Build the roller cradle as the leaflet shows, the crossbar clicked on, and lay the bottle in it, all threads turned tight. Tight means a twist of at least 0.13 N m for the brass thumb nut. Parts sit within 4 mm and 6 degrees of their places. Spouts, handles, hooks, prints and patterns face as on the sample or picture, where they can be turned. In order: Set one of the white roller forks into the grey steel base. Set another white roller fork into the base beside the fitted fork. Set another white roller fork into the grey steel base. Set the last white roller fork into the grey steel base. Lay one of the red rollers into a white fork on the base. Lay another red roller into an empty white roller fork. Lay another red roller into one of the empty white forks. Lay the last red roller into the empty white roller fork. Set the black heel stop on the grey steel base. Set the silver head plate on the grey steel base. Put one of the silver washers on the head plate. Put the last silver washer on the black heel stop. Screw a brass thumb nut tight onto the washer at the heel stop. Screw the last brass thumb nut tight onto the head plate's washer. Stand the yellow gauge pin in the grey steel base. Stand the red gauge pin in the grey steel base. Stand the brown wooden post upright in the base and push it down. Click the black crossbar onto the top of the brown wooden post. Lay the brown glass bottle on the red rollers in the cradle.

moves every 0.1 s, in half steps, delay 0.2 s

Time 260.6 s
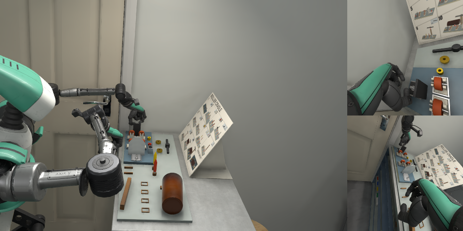C521 R450664564500600499550500587012t518528606i517566608m506543574r491540566l479539559e465629462 L469678675501600500430501428011t517472607i517434608m507456574r490460566l479461560e369637640

Lt500503504i500496506m499500504
Lt500513514i498484515m499498520
Lt500527517i502471516m498477541
Lt499533512i505468509m500445544
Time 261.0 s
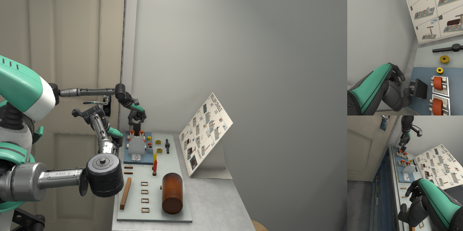C521 R450664564500600499550500587012t518528606i517566608m506543574r491540566l479539559e465629462 L469678675501600500430501428018t518476612i517428616m506457581r490460566l479461560e368637640

Lt499527503i507479502m501447528
Lt498515499i505491499m502461508
Li503497499m501483500
hold
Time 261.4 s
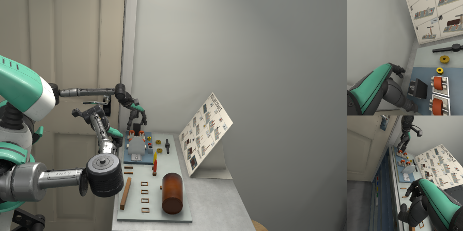C521 R450664564500600500550500587012t518528606i517566608m506543574r491540566l479539559e465629462 L469678675501600500430501428096t516511624i523396625m506401626r490460566l479461560e368637640

L500496500t499496501i500503501m500504500
L500486500t500490502i500508501m500511500
L502474499t500486501i500511500m500512500
L508450494500496500500t500488500m500512500
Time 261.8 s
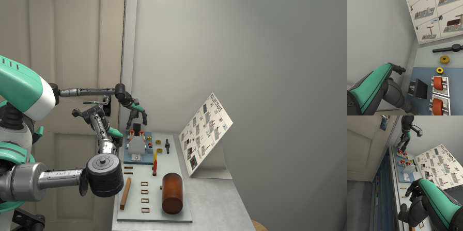C521 R450664564500600499550500587012t518528606i517566608m506543574r491540566l479539559e465629462 L469677675501600500430501428093t515507624i524400626m506400625r490460566l479461560e369637640

L520432487500492500500t500491499i500504498m500512500e528478497
L543432472500486500500t500490500i500506499m500512500e552468493
L565444458500480500500t500487500i500511500m500512500
L581468447499474502500t500488500i500512500m500512500
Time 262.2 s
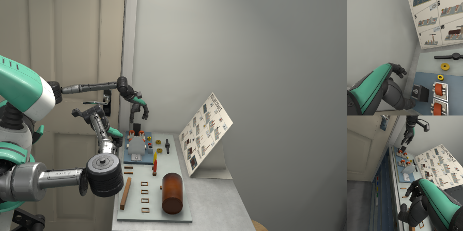C521 R450664565500600499550500587012t518528606i517566608m506543574r491540566l479539559e465629462 L474665672501600500434501424065t515493624i524410625m506416625r490460566l479461560e374633639

L586490443499470502500t500490500i500512500m500505500
L581516446500472500500t500498500i500505500m500504500
L570532455501476498500t500498500i500505500
L553550467500482500500i500501500m500502500
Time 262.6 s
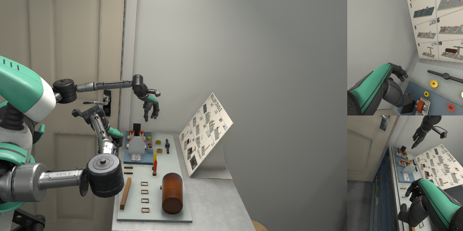C521 R450664564500600500550500587012t518528606i517566608m506543574r491540566l479539559e465629463 L491663660500600499451499413041t515481624i524424625m506425625r490460566l479461560e394628633

L535560477500488500500t500494499i500504500m500504499r500500498l500500498e536510481
L520564487t500499500i500501500m500501500r499500500l500500499
L510560494501496498500t500496499i500503499m500502499r500500499
L502548499t500501500i500501500m500498500r500500501l500500501
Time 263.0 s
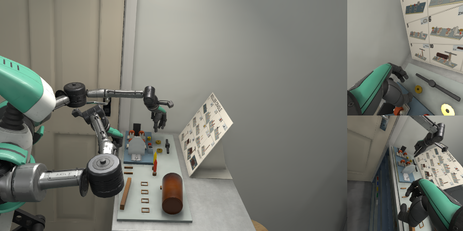C521 R450664564500600499550500587012t518528606i517566608m506543574r491540566l479539559e465629463 L499675655500600499459499409035t515478624i524427625m506429625r490460565l479461558e403631628

L498532499
L498516499t500502501i500499501
hold
hold
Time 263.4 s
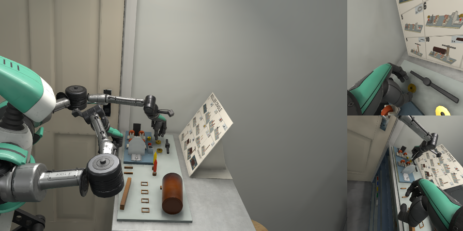C521 R450664564500600500550500587012t518528606i517566608m506543574r491540566l479539559e465629463 L499682654501600499460500408036t515478624i524428626m506427625r490460566l479461559e403634629

hold
hold
L501510498
L501524498
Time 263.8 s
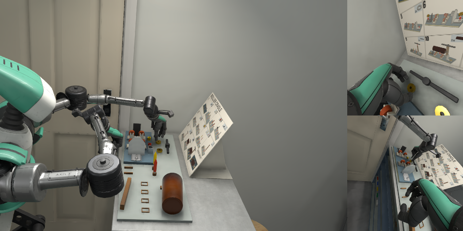C521 R450664564500600500550500587012t518528606i517566608m506543574r491540566l479539559e465629463 L499682654501600499460500408037t515479625i524427626m506427625r490460566l479461559e403634629

L501530498499500502500
L500524500
L500514500
hold
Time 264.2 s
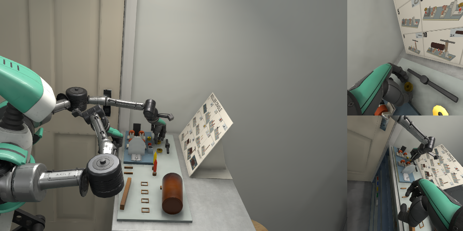C521 R450664564500600499550500587012t518528606i517566608m506543574r491540566l479539559e465629463 L499688654500600499460499408037t515479625i524427626m506427625r490460566l479461559e404636629

L498498499
hold
Lt500496500i500505500m500502501
Lt500494500i500507500m500504501
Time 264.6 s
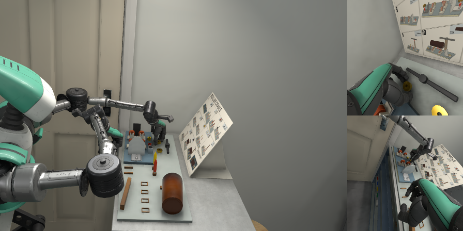C521 R450664564500600500550500587012t518528606i517566608m506543574r491540566l479539559e465629463 L499688654500600499460499408037t515479625i524427626m506427625r490460566l479461559e404636629

Li500507499m500505500
Lt500495500i500507500m500506500
Lt500495500i500506500m500506500
Lt500500499i500501500m500505500
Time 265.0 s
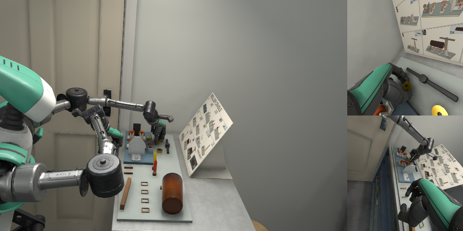C521 R450664564500600500550500587012t518528606i517566608m506543574r491540566l479539559e465629463 L499688654500600499460499408025t515473625i524435626m506432625r490460566l479461559e404636629

Lt500500499m500506499
Lt500495499i500504499m500502499
Lt501489498i499507499m500502499r500500499l500500499
Li499506499m500501499r500500497l501500497
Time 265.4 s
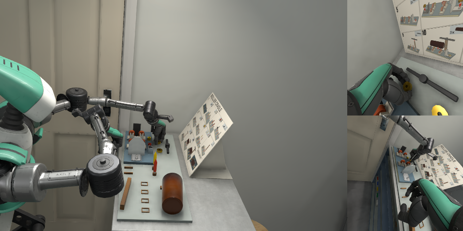C521 R450664564500600499550500587012t518528606i517566608m506543574r491540566l479539559e465629463 L499688654500600499460499408022t515474624i524437626m506437626r490460566l479461559e404636629

Lm500503499
Lt501490498i499506498m500504498r500500497l501499497
Lr500500497l501500498
Lt501489497l500500498
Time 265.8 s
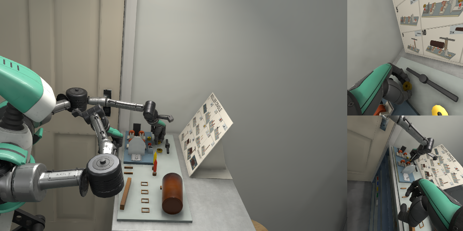C521 R450664564500600500550500587012t518528606i517566608m506543574r491540566l479539559e465629463 L499688654500600499460499408021t515472625i524438626m506436625r490460563l479461556e404636629

Lr500500497l500500498
L500496500l500500498
L500486500i499507498r500499497l500499498
L500472500l500499498
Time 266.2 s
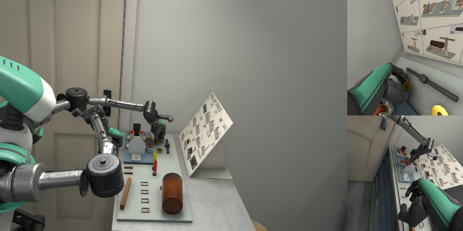C521 R450664564500600500550500587012t518528606i517566608m506543574r491540566l479539559e465629463 L499688654500600499460499408020t515472624i524437626m506436625r490460559l479460554e404636629

L498446501500502500500t501489498
L491424504500504500500t501488497r499499499l500499499e487468503
L475412514500512500500l500499499
L458414524500520500500t501487497m500505499r500499499
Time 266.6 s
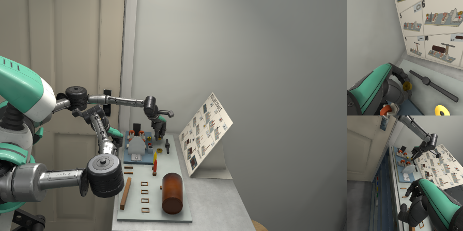C521 R450664564500600499550500587012t518528606i517566608m506543574r491540566l479539559e465629463 L499678655500600499459499409020t515472625i524438626m506436625r490459557l478459552e403632629

L442434536501528498500i499508498r500499499
L430460545501534498500t502487497m500506498r500498499
L424482550500538500500
L425496548500540500500
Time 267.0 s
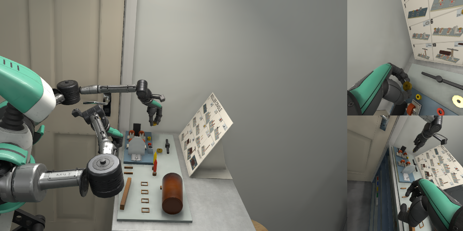C521 R450664564500600500550500587012t518528606i517566608m506543574r491540566l479539559e465629463 L488664662501600500443500418020t515472625i525438626m506436626r490458556l478458551e389630635

L430514545501538498500
L435530540501532498500
L455544529500522500500
L473552515500514500500
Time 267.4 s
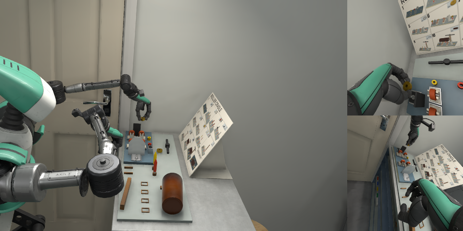C521 R450664564500600500550500587012t518528606i517566608m506543574r491540566l479539559e465629463 L473667672502600500423502436020t515472625i525438626m506436625r490457556l478458551e372634640

L488546507
L495532503498502499500
L501516498
hold
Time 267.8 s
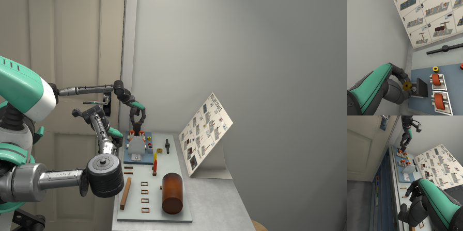C521 R450664564500600500550500587012t518528606i517566608m506543574r491540566l479539559e465629463 L470676674502600500419502441020t515472625i525438626m506436625r490457556l478458551e367637640

hold
hold
hold
hold
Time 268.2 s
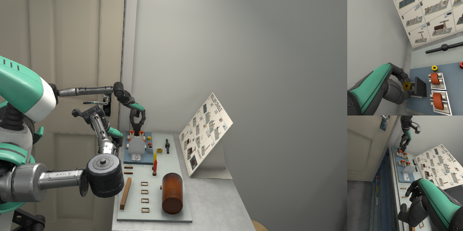C521 R450664564500600500550500587012t518528606i517566608m506543574r491540566l479539559e465629463 L470677674502600499419501441020t515472625i525438626m506436625r490457556l478458551e367637640

L500504500
L498510501501500498500
L498516501
L500516500t503487497i498509497m500505498
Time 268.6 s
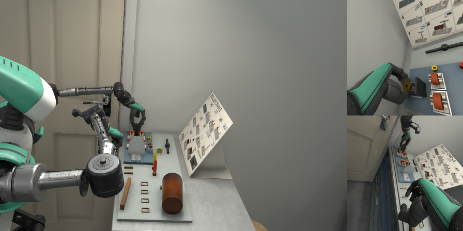C521 R450664564500600500550500587012t518528606i517566608m506543574r491540566l479539559e465629463 L470678674503600499419502441020t515472625i525438626m506436625r490457556l478458551e367638640

L501518498
L501522498
L499512502
hold
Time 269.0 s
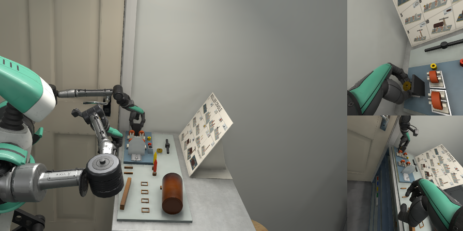C521 R450664564500600500550500587012t518528606i517566608m506543574r491540566l479539559e465629463 L470682674503600499419502441020t516472625i524438626m506437625r490457556l478458551e366638640

hold
L500500500
hold
hold
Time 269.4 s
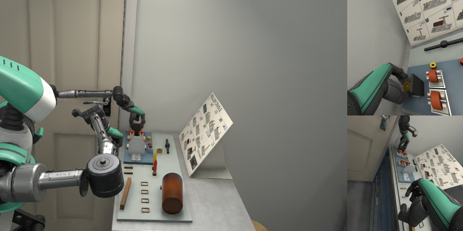C521 R450664564500600500550500587012t518528606i517566608m506543574r491540566l479539559e465629463 L470682674503600499419502441020t516472625i524438626m506437625r490457556l478458551e366639640

L500500500500506500500
L500500500500512500500
L500500500498522499500
L500500500500530500500t500487497m500503499
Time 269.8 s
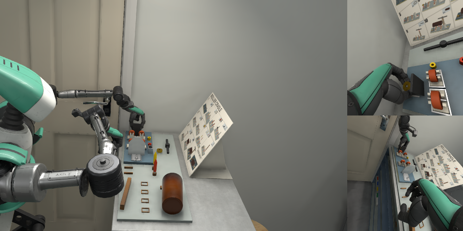C521 R450664564500600500550500587012t518528606i517566608m506543574r491540566l479539559e465629463 L470682674503600499417502444020t516472625i524438626m506437625r490457556l478458551e366639640

L500500500500534500500
L500500500500534500500e502494501
L500500500500526500500
L499500502500518500500
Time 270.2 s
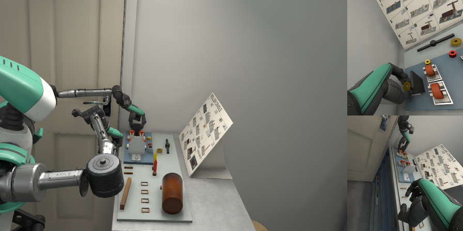C521 R450664564500600500550500587012t518528606i517566608m506543574r491540566l479539559e465629463 L470682674503600498406502465020t516472625i524438626m507437625r490457556l478458551e366638640

hold
hold
hold
L500500500500502500500t501493499i499504499m500502500
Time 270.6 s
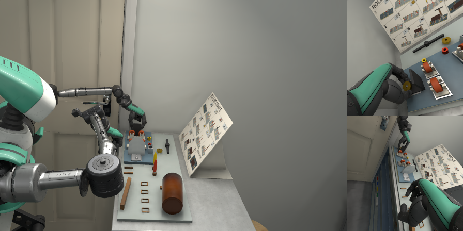C521 R450664564500600500550500587012t518528606i517566608m506543574r491540566l479539559e465629463 L470682674502600498404502473020t516472625i524438626m507437625r490457556l478458551e367638640

L500500500501504502500t501500500i500501500m500501500
L502500501501504502500t500501500i500499500m500499500
L502500501501504502500t500502500i500499500m500498500
Lt499502500i500498500m500497500
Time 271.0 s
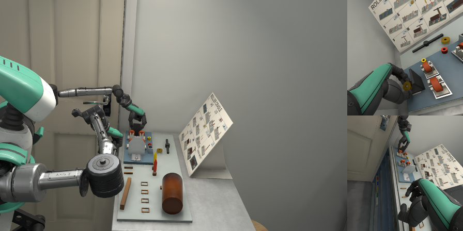C521 R450664564500600500550500587012t518528606i517566608m506543574r491540566l479539559e465629463 L470682674501600499403501475022t516474625i525437626m507436626r490457556l478458551e368638640

L502500499500504500500t499502500i500497500m500497500
L508500500t499507499i500490499m500492499r500502504l500501503
L513498506504502501500t500506499i499491499r500501503
L514498516514500504500t500504499m500495500r500502507l501502506
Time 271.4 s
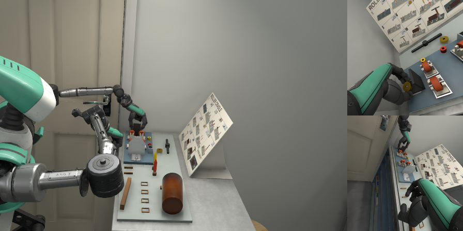C521 R450664564500600499550500587012t518528606i517566608m506543574r491540566l479539559e465629463 L471682674501600499403501477030t515478625i525433626m507432625r490457557l478459552e369638640

L515500527521500506500
L526500528517500505500r500500504l500500503
L536500518506500502500t499496500r500500502l500500502
L540500497488500497500t500495500r500500502l500500502
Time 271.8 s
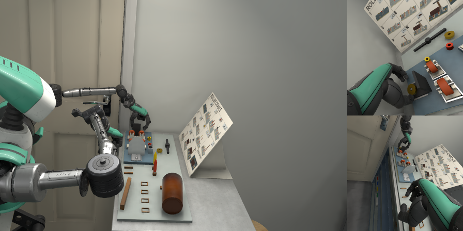C521 R450664564500600500550500587012t518528606i517566608m506543574r491540566l479539559e465629463 L474682679498600509403500477043t515485624i524426625m507427625r490459563l479461557e374637640

L533500478477500494500t501494500
L514498464471500492500
L495500459471498492500t505499500
L471500469481498495500t505503501r500501501
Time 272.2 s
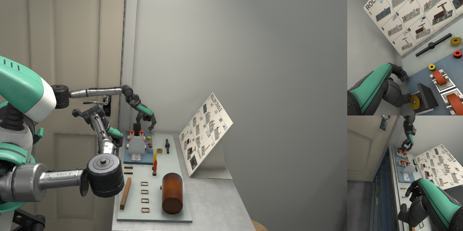C521 R450664565500600499550500587012t518528606i517566608m506543574r491540566l479539559e465629463 L481682676501600497403500478034t512476624i524426625m507427625r490459565l478461559e381637639

L459502485494500498500t503505501
L457500505510500503500t501506501
L466500520523500506500t498507500
L483500533529500508500t496506500
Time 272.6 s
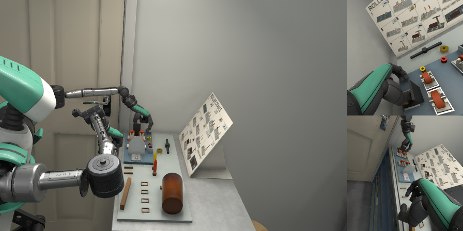C521 R450664564500600500550500587012t518528606i517566608m506543574r491540566l479539559e465629462 L475682672502600491403500477036t520477624i524426625m507427625r490460566l478461559e373638640

L502500538529500508500t493502500
L523502531517500505500t494499500e530490496
L537502516t496496500
L540498497490500497500t498496500
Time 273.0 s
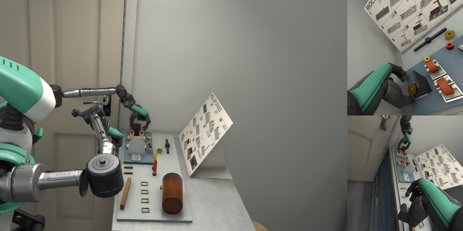C521 R450664565500600499550500587012t518528606i517566608m506543574r491540566l479539559e465629463 L474682679498600509403500477044t514485625i524426625m507427625r490460566l478461559e374638640

L533498478477500494500t500496500
L513498466471500492500t503496500
L492500461471500492500t506498500
L471502469481500495500t506502500
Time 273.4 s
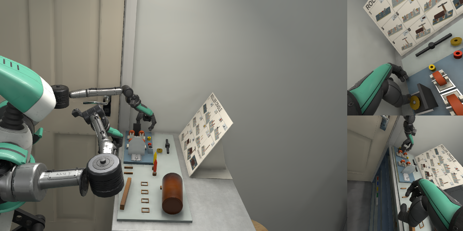C521 R450664565500600499550500587012t518528606i517566608m506543574r491540566l479539559e465629463 L481682676501600496403500477036t510477624i524426625m507427625r490460566l478461559e381637638

L457502484494498498500t505505501
L455500504512498503500t502507501
L463500521523500506500t499508501
L483500533529500508500t496507500
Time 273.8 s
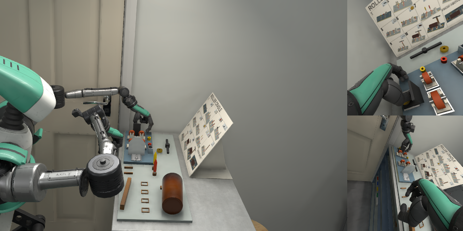C521 R450664564500600500550500587012t518528606i517566608m506543574r491540566l479539559e465629462 L475682672502600492403500477036t520477624i524426625m507427625r490460566l478461559e373638640

L502502538527500507500t494503500
L523502529517500505500t494499500
L537502516t496497500
L540500497490500497500t498495500
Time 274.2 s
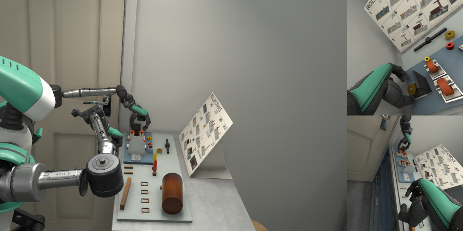C521 R450664565500600499550500587012t518528606i517566608m506543574r491540566l479539559e465629463 L474683679498600509403500477045t515486625i524426625m507427625r490460566l478461559e374638640

L533498478477500494500t500495500
L514498464471500492500t503495500
L493500459471500492500t506498500e482498503
L471502469481500495500t507502500
